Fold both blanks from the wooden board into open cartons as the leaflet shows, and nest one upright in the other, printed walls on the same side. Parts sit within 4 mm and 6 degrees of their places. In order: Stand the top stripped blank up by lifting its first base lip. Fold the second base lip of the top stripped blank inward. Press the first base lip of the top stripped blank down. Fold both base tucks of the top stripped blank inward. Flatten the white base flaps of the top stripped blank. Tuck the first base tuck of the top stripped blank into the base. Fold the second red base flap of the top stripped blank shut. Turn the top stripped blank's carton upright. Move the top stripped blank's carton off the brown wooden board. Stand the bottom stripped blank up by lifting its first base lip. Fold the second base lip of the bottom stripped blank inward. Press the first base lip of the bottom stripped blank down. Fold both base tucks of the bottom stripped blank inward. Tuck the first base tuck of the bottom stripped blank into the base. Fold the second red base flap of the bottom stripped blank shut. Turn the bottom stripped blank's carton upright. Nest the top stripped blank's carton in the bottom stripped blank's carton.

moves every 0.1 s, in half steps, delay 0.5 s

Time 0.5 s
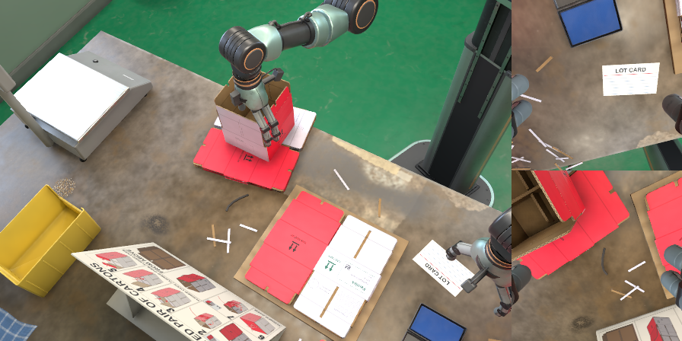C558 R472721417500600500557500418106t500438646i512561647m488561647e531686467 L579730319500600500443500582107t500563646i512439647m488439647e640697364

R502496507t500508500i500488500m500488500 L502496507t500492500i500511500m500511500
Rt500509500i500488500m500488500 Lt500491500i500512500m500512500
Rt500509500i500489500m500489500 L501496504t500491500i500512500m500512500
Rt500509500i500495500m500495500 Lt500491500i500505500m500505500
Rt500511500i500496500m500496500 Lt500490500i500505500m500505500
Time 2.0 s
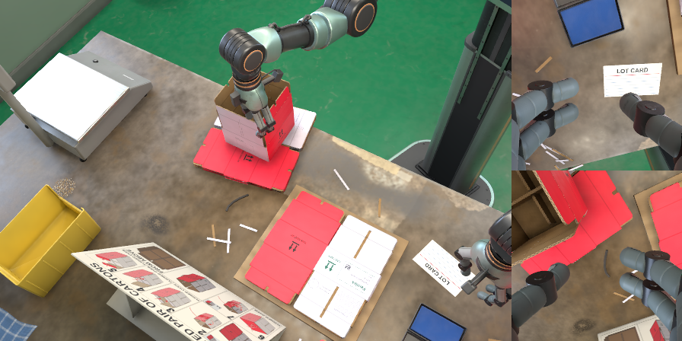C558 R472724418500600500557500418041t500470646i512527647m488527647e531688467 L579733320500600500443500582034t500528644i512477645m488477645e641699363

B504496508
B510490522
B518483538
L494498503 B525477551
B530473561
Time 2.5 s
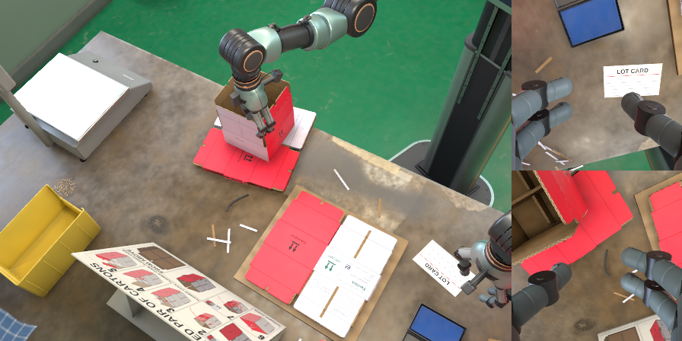C558 R472724418500600500557500418040t500471646i512528647m488528647e531689467 L579733320500600500443500582040t500529645i512472646m488472646e641699363

B532472565
B533472567
B530473563
B525478553
B518483540
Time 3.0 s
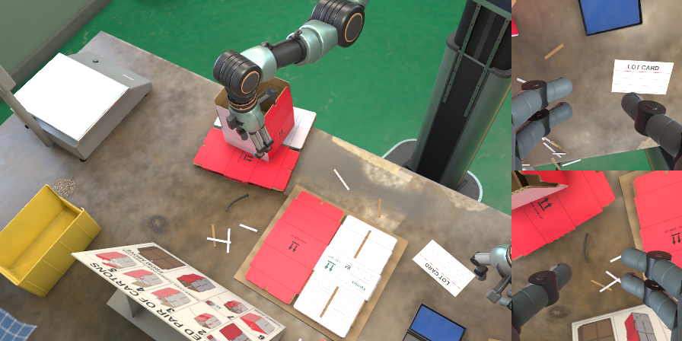C558 R469724401500600500567500426040t500471646i512528647m488528647e522688459 L588733317500600500433500574040t500529645i512472646m488472646e642700368

B511490524
hold
hold
hold
hold
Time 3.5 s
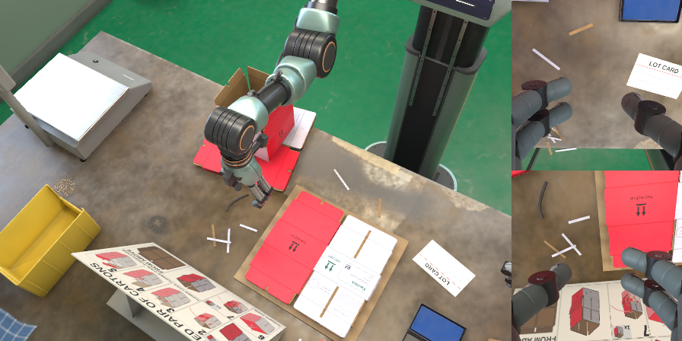C558 R468724369500600500582500443040t500471646i512528647m488528647e507689438 L602733315500600500418500557040t500529645i512472646m488472646e646699377

hold
hold
hold
hold
hold
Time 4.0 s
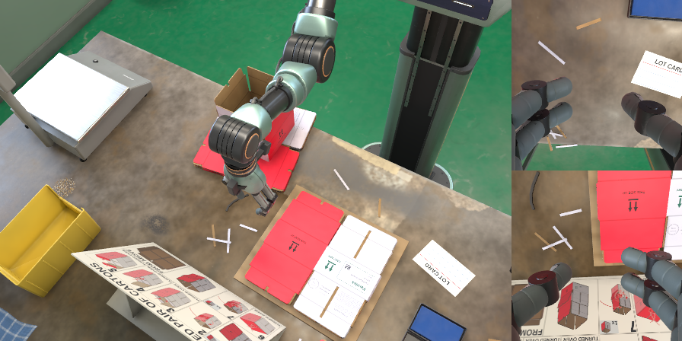C558 R470724366500600500583500445040t500471646i512528647m488528647e505689434 L606733315500600500417500555040t500529645i512472646m488472646e646699379

hold
E496502
E481511
E464520
E459522
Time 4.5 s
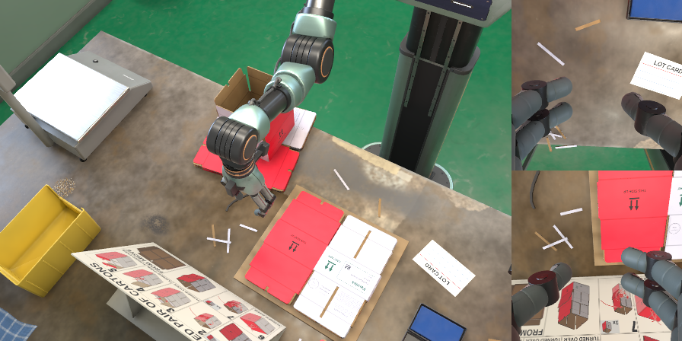C558 R469724366500600500583500445040t500471646i512528647m488528647e505689433 L605733315500600500417500555040t500529645i512472646m488472646e646699378

hold
hold
hold
hold
hold
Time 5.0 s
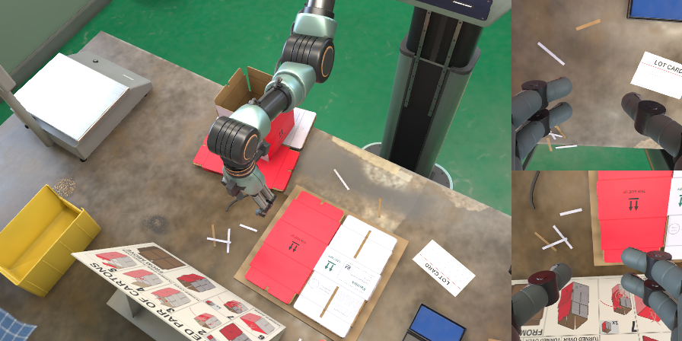C558 R469724366500600500583500445040t500471646i512528647m488528647e505689433 L605733315500600500417500555040t500529645i512472646m488472646e646699378

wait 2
R508514504497498495500 L484514513503524508500
R517530503493496490500 L467530522504548517500
R519534504494494487500 L461534528502556521500
R519532504494494487500 L462534530500558522500
R522534505492494488500 L462532530500556522500
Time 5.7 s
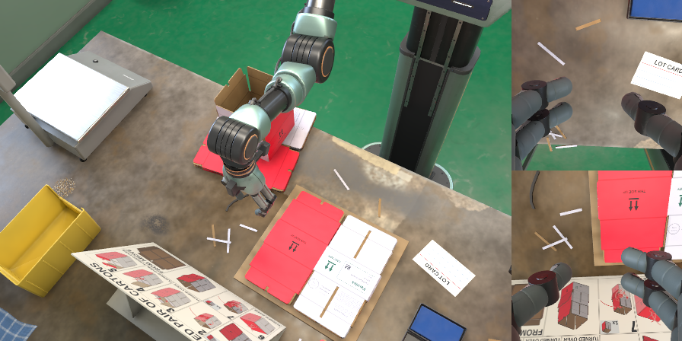C558 R469724366500600500583500445040t500471646i512528647m488528647e505689433 L605733315500600500417500555040t500529645i512472646m488472646e646699378

R522534505492496488500 L462530530498554523500
R523532506493496486500 L462528530497554524500
R523530506493496486500 L463528531495554525500
R524532508491496487500 L462526532491552527500
R524530508491498487500 L463526534490550528500
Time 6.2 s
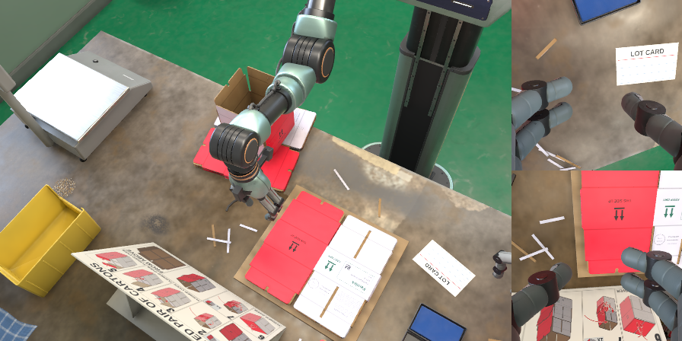C558 R474732366510599496585489449040t500471646i512528647m488528647e505692436 L596741321485599506451488586040t500529645i512472646m488472646e646702382

R525530510491498487500 L464524533486550530500
R526528507491498487500 L464522533485550532500
R527528509491498487500 L465520535482548531500
R528528510492498484500 L464520536480548532500
R527526509492498484500 L464516536479544533500
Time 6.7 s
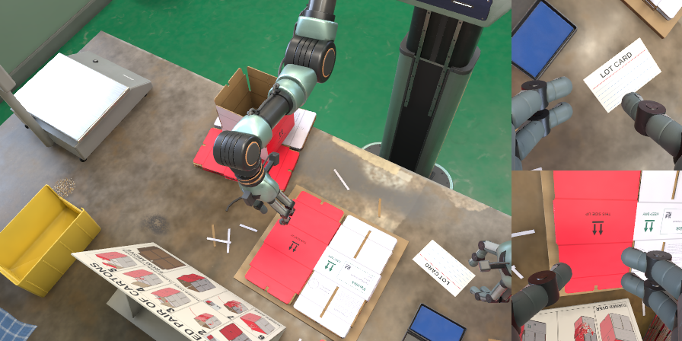C558 R481742367523597489585475453040t500471646i512528647m488528647e507697441 L585750329467593513503487599040t500529645i512472646m488472646e646706388

R528526510490500485500 L465514535476542533500
R529526512490500485500 L467514534473540535500
R528524513490500485500 L468514535469540537500
R528522513490502485500 L470512534466536536500
R530522514492504484500 L470510531464534536500
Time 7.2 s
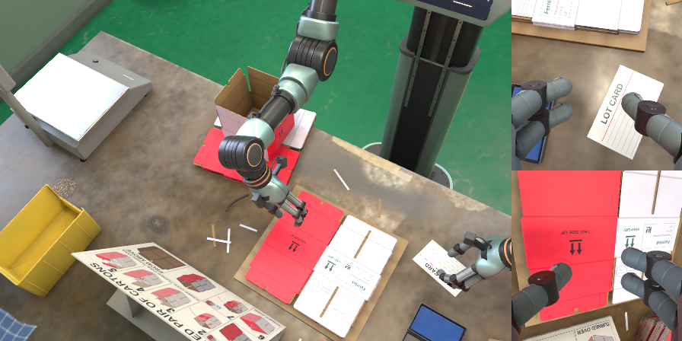C558 R489750368536592483581460457040t500471646i512528647m488528647e508702447 L574756338448583519548510587040t500529645i512472646m488472646e646709394

R530522514491504482500 L474510529463530534500
R528520513489504483500 L475510528460526534500
R527520516489504483500 L477510527455524534500
R528518517489504483500 L482508524453520531500
R529518519491506482500 L484510523450518530500
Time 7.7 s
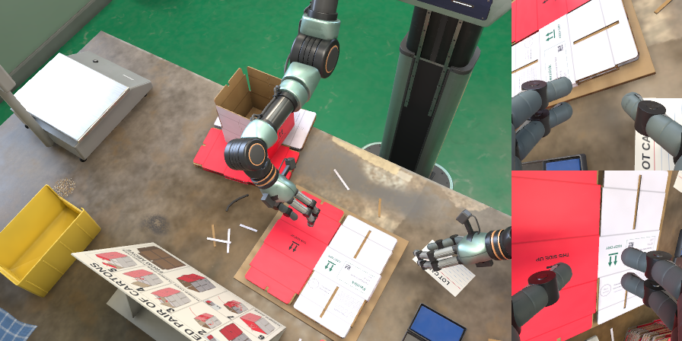C558 R497757370548584474574445461040t500471646i512528647m488528647e510707453 L565760347429568520565551557040t500529645i512472646m488472646e647712402

R525514517492506484500 L487510520451514527500
R515506509493504490500 L493506512468506516500
hold
hold
hold
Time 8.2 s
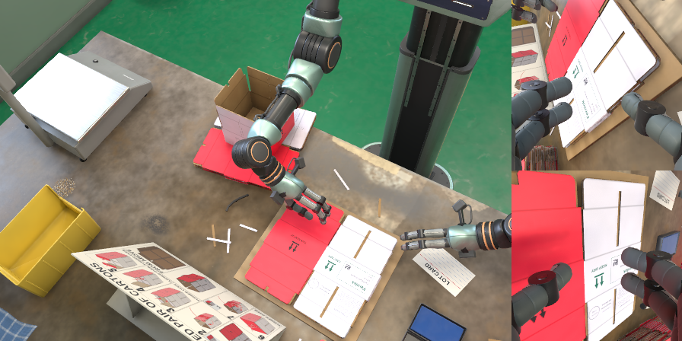C558 R505763374560572465562431464040t500471646i512528647m488528647e512711461 L558762353415551514552584514040t500529645i512472646m488472646e647715411

hold
hold
R502500503
hold
hold
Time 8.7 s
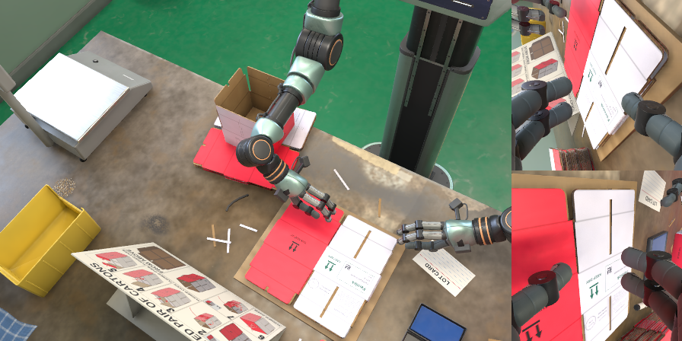C558 R508764375563567461557426465040t500471646i512528647m488528647e513713465 L557764355411544509544590496040t500529645i512472646m488472646e648715416

hold
R503512505 L497516509
R507528510 L494534516
R509536513 L490540518
R506532513 L490536518
R504526509 L493528514
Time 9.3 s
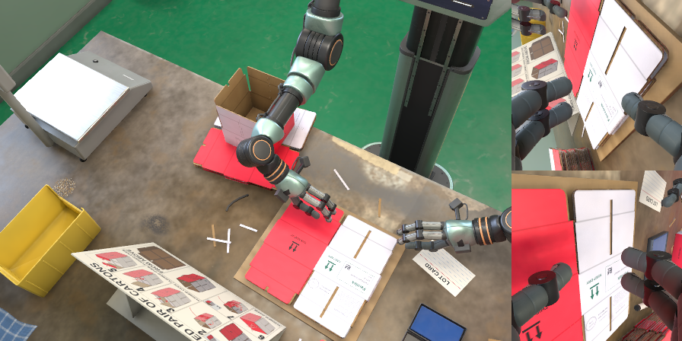C558 R508764375563567461557426465040t500471646i512528647m488528647e513713465 L557764355411544509544590496040t500529645i512472646m488472646e648715416

R501516504 L492516510
R501508502 L493506507
R501504502 L493500507
R501502502 L492498505
L491498508
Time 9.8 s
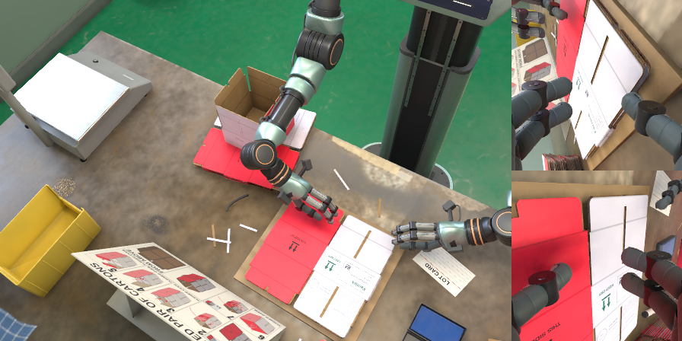C558 R510771377563567461557426465040t500471646i512528647m488528647e514713466 L555772358410544509544590496040t500529645i512472646m488472646e643717418

Rt500497500
hold
Rt500496501 L497492502
L496484501
Rt500495501 L496476501
